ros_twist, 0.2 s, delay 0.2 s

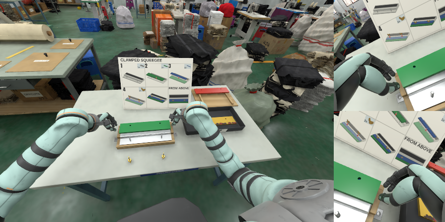R 480 -200 78, 7 34 -94, 93 -37 -6, 15, tips 13 25 105, 18 52 105, 3 53 105. L 516 75 100, -6 -34 -94, -100 6 5, 14, tips 13 -26 104, 18 -53 105, 4 -53 105. Base. Camera 140 -29 565, 63 -25 -73, -32 -95 4

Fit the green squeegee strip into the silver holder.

right_twist: {linear: {x: 0.000, y: -0.003, z: -0.021}, angular: {x: 0.00, y: 0.00, z: 0.00}}
right_gripper: {position: 0.014}
right_thumb: {thumb_x: 0.000, thumb_y: 0.000, thumb_z: 0.000}
right_index: {index_x: 0.000, index_y: 0.000, index_z: 0.000}
right_middle: {middle_x: 0.000, middle_y: 0.000, middle_z: 0.000}
left_twist: {linear: {x: 0.001, y: 0.002, z: -0.052}, angular: {x: -0.01, y: 0.02, z: 0.01}}
left_gripper: {position: 0.014}
left_thumb: {thumb_x: 0.000, thumb_y: 0.000, thumb_z: 0.000}
left_index: {index_x: 0.000, index_y: 0.000, index_z: 0.000}
left_middle: {middle_x: 0.000, middle_y: 0.000, middle_z: 0.000}
cmd_vel: {linear: {x: 0.000, y: 0.000}, angular: {z: 0.00}}
